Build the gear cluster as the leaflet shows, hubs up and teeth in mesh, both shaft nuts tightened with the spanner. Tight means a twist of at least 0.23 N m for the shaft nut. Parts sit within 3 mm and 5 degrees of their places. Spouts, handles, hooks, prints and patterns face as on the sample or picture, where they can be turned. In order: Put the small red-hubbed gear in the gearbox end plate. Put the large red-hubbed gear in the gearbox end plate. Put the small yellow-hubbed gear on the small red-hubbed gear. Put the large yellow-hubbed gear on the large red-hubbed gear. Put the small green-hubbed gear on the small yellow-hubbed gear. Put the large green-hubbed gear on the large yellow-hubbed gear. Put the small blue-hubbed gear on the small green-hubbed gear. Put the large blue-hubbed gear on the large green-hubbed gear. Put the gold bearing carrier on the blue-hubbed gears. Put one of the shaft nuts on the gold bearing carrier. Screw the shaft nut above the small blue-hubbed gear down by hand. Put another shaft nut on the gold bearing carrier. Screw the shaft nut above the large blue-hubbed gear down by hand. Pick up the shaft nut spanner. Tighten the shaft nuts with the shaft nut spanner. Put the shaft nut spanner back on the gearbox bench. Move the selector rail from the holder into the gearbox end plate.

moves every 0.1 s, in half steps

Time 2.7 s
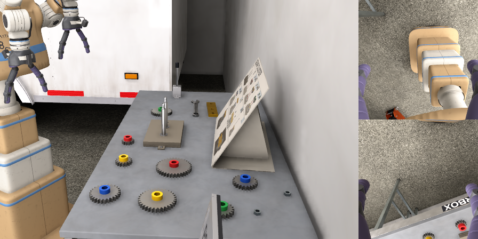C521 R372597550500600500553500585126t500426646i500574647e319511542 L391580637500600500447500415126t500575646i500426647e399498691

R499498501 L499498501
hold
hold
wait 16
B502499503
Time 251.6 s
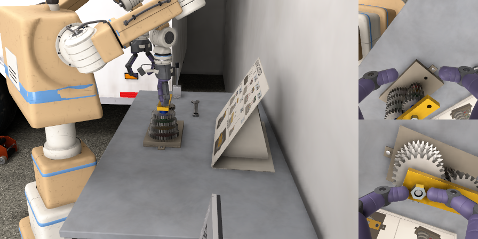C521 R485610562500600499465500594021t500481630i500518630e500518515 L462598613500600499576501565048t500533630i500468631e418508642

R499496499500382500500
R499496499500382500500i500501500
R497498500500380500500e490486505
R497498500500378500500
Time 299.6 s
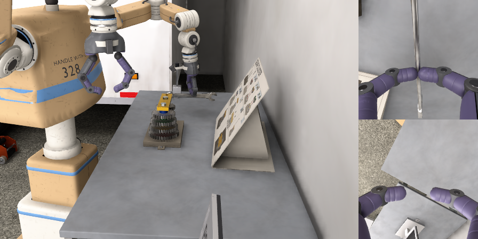C521 R455571467500600500590500544028t500477630i500522631e410494434 L513622625508600503473500596000t500508630i500492631e474536661

L497510535501444499500e495502506
L497510535501446499500
L495512534501446499500i500520485
L495512534501444499500
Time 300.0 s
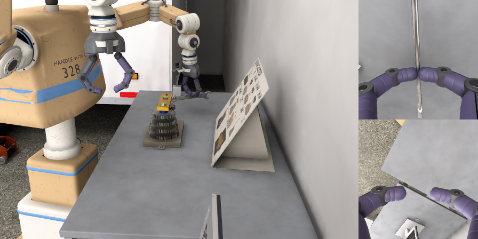C521 R455571467500600500590500544028t500477630i500522631e410494434 L512625633507600507437499577000t500508630i500492631e472537663

L498512534501444499500
L497514533501446499500
L497514533503444497500
L497516533503444497500
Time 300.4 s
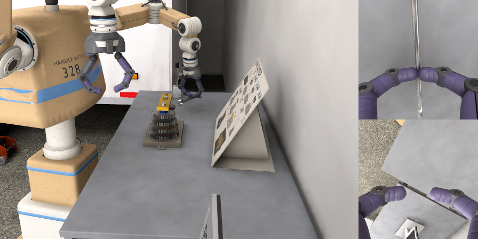C521 R455571468500600500590500544028t500477630i500522631e410494434 L512629641505599510411500546000t500508630i500492631e471540665

L497516533501444499500
L495518528501446499500
L497520524503448500500e507506496
L498522517503460500500e510506493
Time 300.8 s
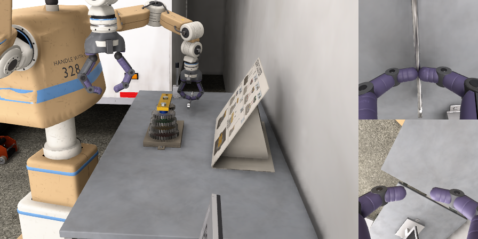C521 R455570468500600500590500544028t500477630i500522631e410494434 L512634647500599512400499509000t500508630i500492631e471543665

L499522507501478499500e508508494
L496522502e507512493
L497520500500498500500e507508496
L497514500
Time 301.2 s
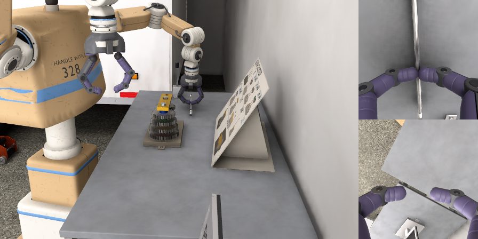C521 R455571467500600500590500544028t500477630i500522631e410494434 L512639648500599513400499502000t500508630i500492631e473545664

hold
L497502497
hold
Lt500487491
Lt500493496i500511494
Lt500499500i500501500
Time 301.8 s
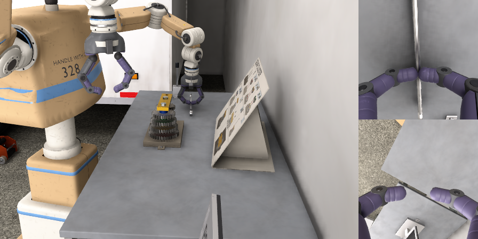C521 R455571467500600500590500544028t500477630i500522631e410494434 L512639647500599513400500502000t500508629i500492631e473545664

Lt500502500i500498500
Lt500504500i500496500
Lt500511501i500489500
L497498500t500516501i500485500
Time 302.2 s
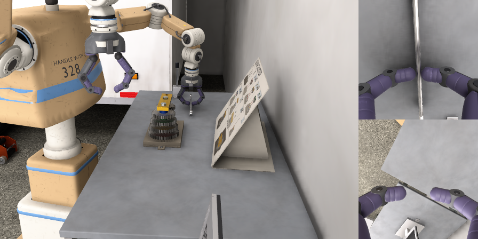C521 R455571467500600500590500544028t500477630i500522631e410494434 L512640647500599513400499502010t500514630i500487631e473545664

Lt500510500i500490500
Lt500503500
hold
Lt500499500
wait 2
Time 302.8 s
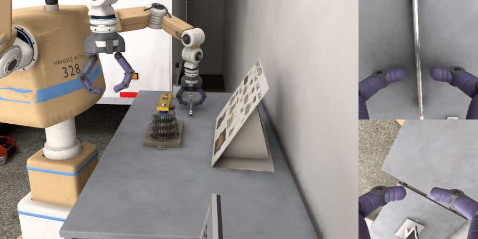C521 R455571467500600500590500544028t500477630i500522631e410494434 L512640647500599513400499502029t500523630i500478631e473545664

L499498499496500499500
L500500497489500500500
L501500499484500499500
L504500498482500499500
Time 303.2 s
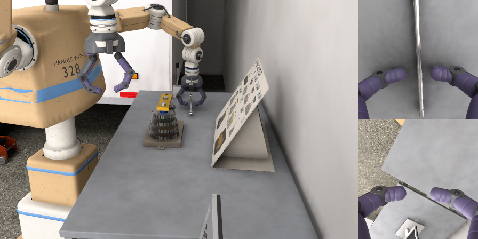C521 R455571467500600500590500544028t500477630i500522631e410494434 L512640647500600506400500502029t500523630i500478631e471545665

L506500500486500500500
L511498500493500499500
L514496497
L514496497
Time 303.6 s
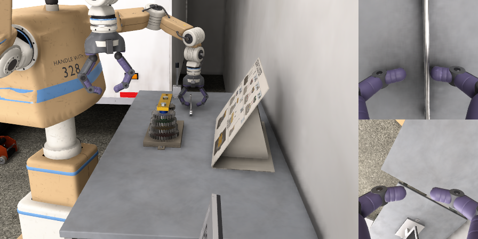C521 R455571468500600500590500544028t500477630i500522631e410494434 L515641647500600500400500502029t500523630i500478631e471546666

L516496498
L514496500
L513496498
L513498498
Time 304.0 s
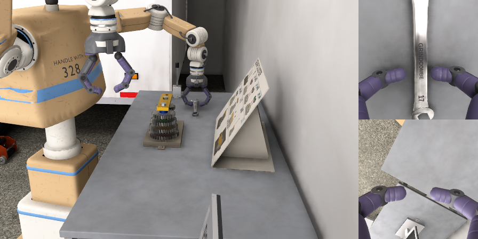C521 R455571468500600500590500544028t500477630i500522631e410494434 L518641647500600500400500502029t500523630i500478631e473546664

L510498498
L504496498
hold
hold
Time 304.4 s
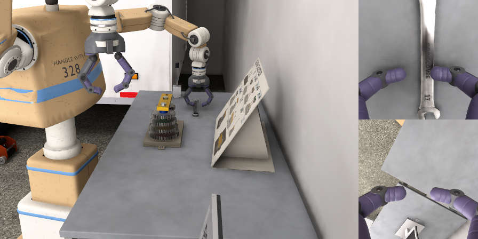C521 R455571467500600500590500544028t500477630i500522631e410494434 L520641647500600500400500502029t500523630i500478631e474546662

hold
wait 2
L496496496
hold
hold
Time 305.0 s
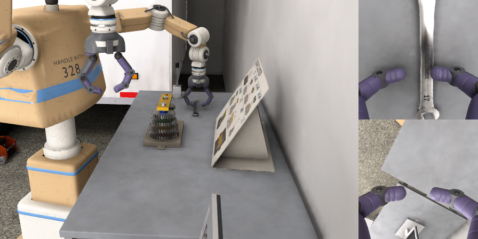C521 R455571467500600500590500544028t500477630i500522631e410494434 L520641646500600500400500502029t500523630i500478631e474546662

hold
L484498502
L475500504501498501500
L477510504
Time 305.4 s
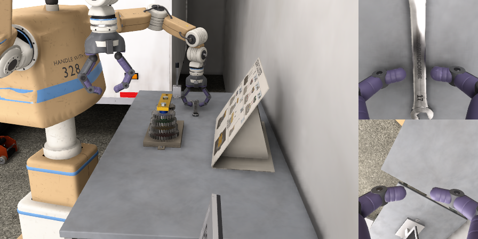C521 R455571468500600500590500544028t500477630i500522631e410494434 L517641647500600500400500502029t500523630i500478631e473546664

L490518502
L496514499
hold
hold
Lt500496500i500505500
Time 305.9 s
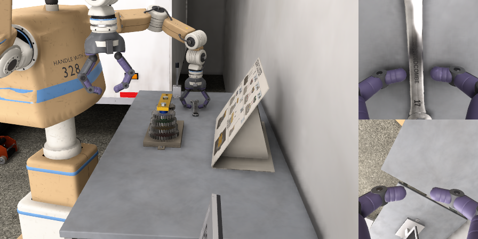C521 R455571467500600500590500544028t500477630i500522631e410494434 L516644647500600500400500501028t500522630i500478630e473548664

hold
Lt500496500
L499496499i500501501
Lt500498501i500499501
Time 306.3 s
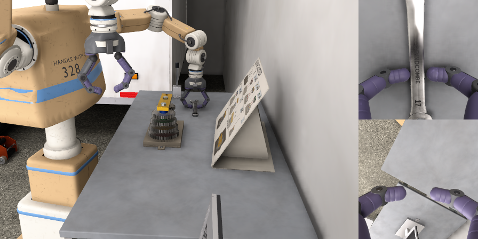C521 R455571467500600500590500544028t500477630i500522631e410494434 L516644647500600500400500501019t500518630i500482630e473548664

Lt500497500
Lt500496500
Lt500496500
Lt500499500
Lt500498498i500508497
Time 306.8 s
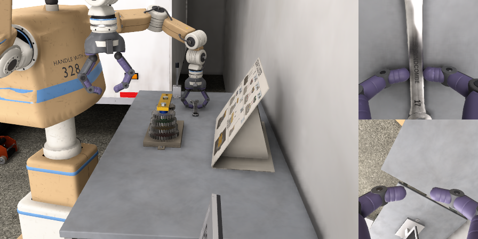C521 R455571467500600500590500544028t500477630i500522631e410494434 L516644647500600500400500501016t500514630i500482630e473548664

Lt500493495i500516492
Lt500489492i500521487
Li500518489
Lt500490495i500515492
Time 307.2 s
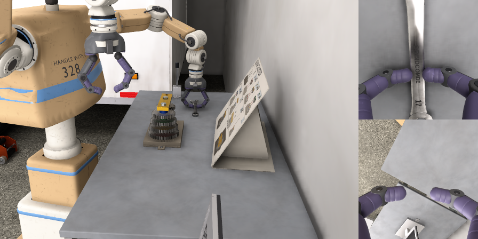C521 R455571467500600500590500544028t500477630i500522631e410494434 L516644647500600500400500501011t500513629i500485629e473548664

Lt500493497i500512495
Lt500496498i500508497
Lt500498499i500504499
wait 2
L497496500t500498499i500503499
L497494500
L497492497i500504499
L497490497
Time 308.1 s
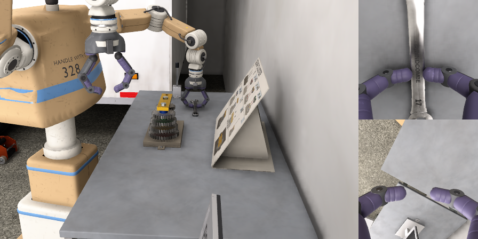C521 R455571468500600500590500544028t500477630i500522631e410494434 L516643647500600500400500501012t500514629i500485630e472547664

L497488497
L497486500
L497482500
L499480499
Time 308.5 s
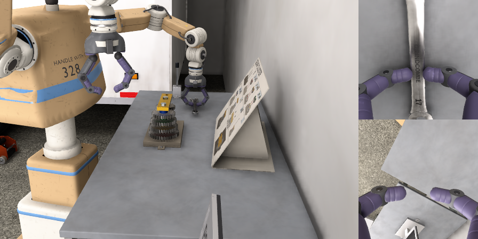C521 R455571468500600500590500544028t500477630i500522631e410494434 L516641647500600500400500502012t500514629i500485630e472547665

L498480496
L497486497
hold
hold
